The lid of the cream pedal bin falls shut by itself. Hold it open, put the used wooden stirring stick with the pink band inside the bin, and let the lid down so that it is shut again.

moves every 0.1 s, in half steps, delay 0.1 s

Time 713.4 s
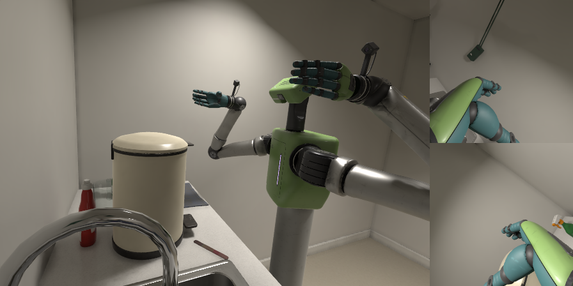C509 R489483496468490406405501532096t515488623i521606624m504606625r487607622l472604602e505563566 L544475379404502528528509595096t515512623i521394624m504394625r487393622l472396602e630538340

hold
Rm500498500
Ri498500500m500481499r500489501l500498501
Ri496500500m500456485r500458494l502476507
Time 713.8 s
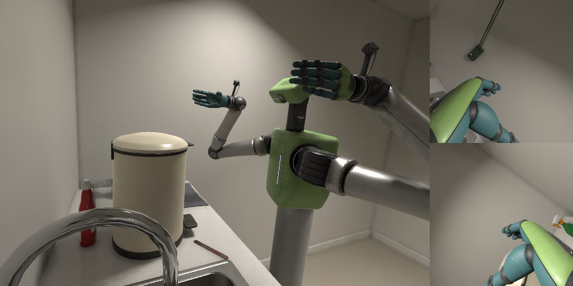C509 R489483496468490406405501532096t515488623i521606624m504605625r487607622l472604602e505563566 L544475379404502528528509595096t515512623i521394624m504394625r487393622l472396602e630538340

Ri495500500m502444462r502436467l506446496
Ri496500500m502457456r503447447l507438468
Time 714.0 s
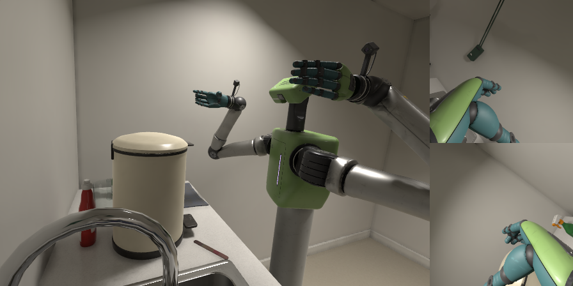C509 R489483496468490406405501532087t515488623i518605624m504575619r487580621l473591608e505563566 L544475379404502528528509596096t515512623i521394624m504394625r487393622l472396602e630538340

Rm502480467r502475452l504460454
Rl502486464
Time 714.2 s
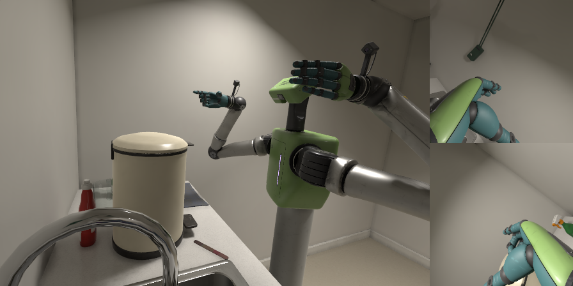C509 R489483496468490406405501532073t515488623i516605624m506546586r490540582l478542588e505563566 L544475379404502528528509596096t515512623i521394624m504394625r487393622l472396602e630538340

Rm500498493r500500493
Ri500497501m500500495r500500497l501501493 Lr500501500
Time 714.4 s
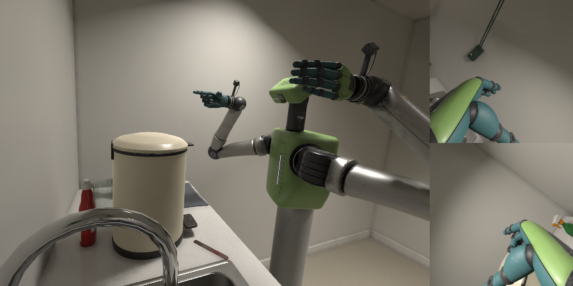C509 R489483496468490406405501532072t515488623i515605624m506543578r490540568l478538565e505563566 L544475379404502528528509596096t515512623i521394624m504394625r487393622l472396602e630538340

R501514498504498501500t500506501i500489501 L491498495495502503500t500494501i500506501m500506500r500506500l500504502
R499534498512494503500t500511502i500484500 L478492490488506505500t500489501i500511501m500512500r500512500l500509504
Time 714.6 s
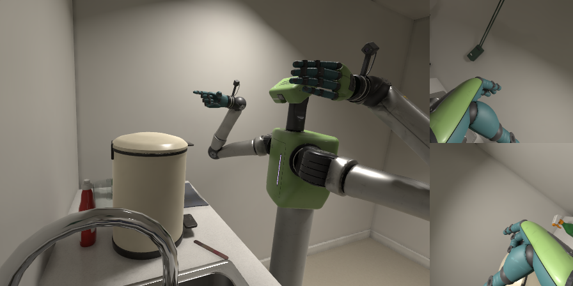C509 R489483496468490406405501532071t515488623i515604624m506543575r490540567l479539561e505563566 L544475379404502528528510595096t515512623i521394624m504394625r487394622l472396602e630538340

R497556495521488506500t500512501i500486496l500500499 L460490487481512507500t500489501i500512501m500512500r500512500
R498572491526484509500t500511500i500488489 L448488484474516512500t500487500i500512500m500512500r500512500
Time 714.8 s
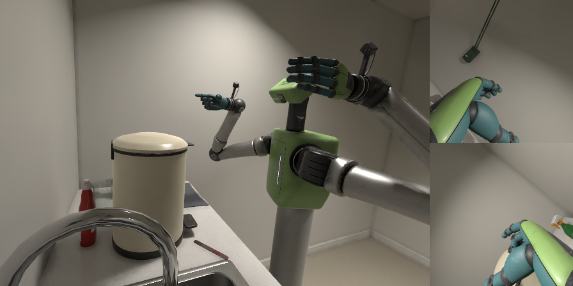C509 R489488496471495404404498529058t515495625i516592625m506544574r490540566l479539560e507566568 L541474378405502531531516594087t515504624i521403626m504402625r487402622l472402605e627539339

R500580485528484510500t500510494i501488484 L442492486472516513500t500488500i500511500m500512500r500512500l501505503
R499586481530484510500t500511487i501489487 L436498491469516514500t500488500i500511500m500512500r500512500l501510503
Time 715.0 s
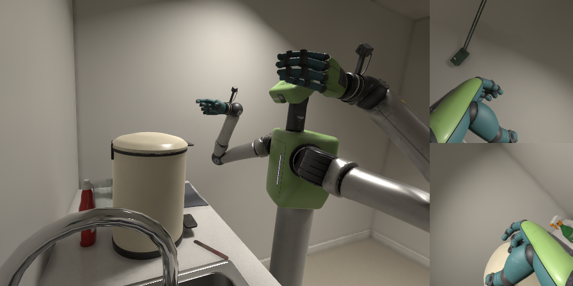C509 R489497494477504403403492523047t515502624i516584618m506544574r490540566l478539559e511572570 L535472376407501537536527589073t515497624i521410626m504409625r488409622l472404606e624543337

R499584479530482510500t501512483i501490493 L435504501469516514500t500487500i500511500m500512500r500512500l501515503
R501582475533482509500t501510487i501491498 L440512508471518515500t500489500i500512500m500512500r500512500l500516501
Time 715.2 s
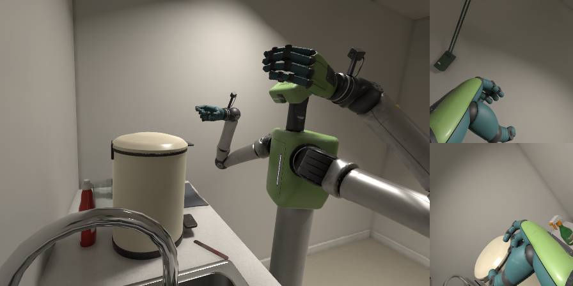C509 R490507492483514403402485515035t516510617i517576609m506544574r490540566l478539559e516579573 L528472376409501542539539583059t515490624i521417626m504416625r488416622l473411609e623546337

R502582469533482509500t501511493i500494500 L444520516471518515500t500490500i500511500m500511500r500510500l500512500
R503582466532482511500t500510498i500495500 L448528523469516514500t500497500i500506500m500505500r500505500l500504500
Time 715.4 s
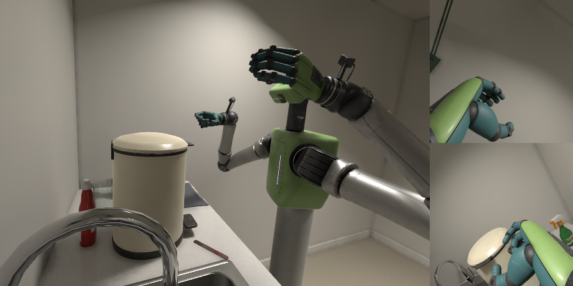C509 R490516489489526404402481506026t517516608i517571608m506544574r490540566l478539559e521583575 L521474377412501548542550575044t515483624i521424626m504424625r488424622l473421609e622547337

R504580464530482510500t500502499i501496499 L453532529470516512500t500498500i500503500m500503500r500503500l500503500
R507578460531482508500t500506498i502490496m500500498r500500498l501500498 L458534534472518513500t500497500
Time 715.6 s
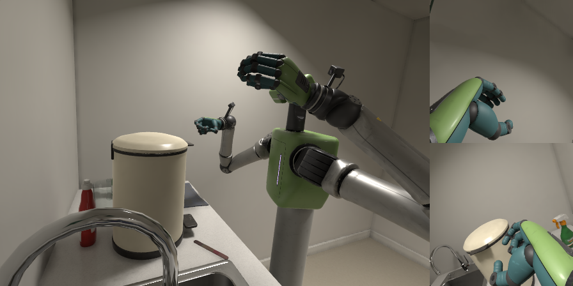C509 R491525485494537407403476497019t517523607i517568608m506544574r490540566l478539559e524586576 L516477380415503553543561566038t515480624i521428626m504427625r488427622l473424609e622548337

R506576456533484509500t500500499i500500499m500500501r500500501l501500500 L463536537471518515500t500494499i500504499m500502499
R507576452532484511500t500502500i499502501m500500501r500500501 L466538540469518514500t500498500i500501500m500501500
